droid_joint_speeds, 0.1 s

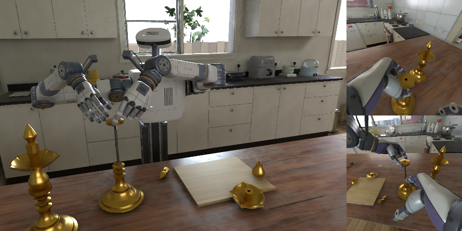R joints -33 86 62 127 100 -63 61, 441 -287 269, 10 63 -77, 99 -16 0, 96, tips 15 -12 123, 21 106 124, 4 106 125, -13 107 122, -28 104 102. L joints 105 -6 -85 58 87 -51 71, 610 -265 287, -13 -61 -78, -98 22 0, 30, tips 14 -16 124, 14 -77 125, 6 -45 63, -10 -42 56, -22 -42 51. Torso joints 668. Base. Camera 1337 -302 505, -92 28 -29, 29 96 -2

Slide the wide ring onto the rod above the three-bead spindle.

[0.00, 0.01, 0.00, 0.00, 0.00, 0.00, 0.01, 0.00, 0.000, 0.000, 0.000, 0.000, 0.000, 0.000, 0.000, 0.000, 0.000, 0.000, 0.000, 0.000, 0.000, 0.000, 0.000, -0.04, 0.01, -0.02, 0.04, -0.04, 0.03, 0.03, 0.85, 0.000, 0.000, 0.000, 0.000, 0.000, 0.000, 0.000, 0.000, 0.000, 0.000, 0.000, 0.000, 0.000, 0.000, 0.000, 0.000, 0.000, 0.000, 0.00]
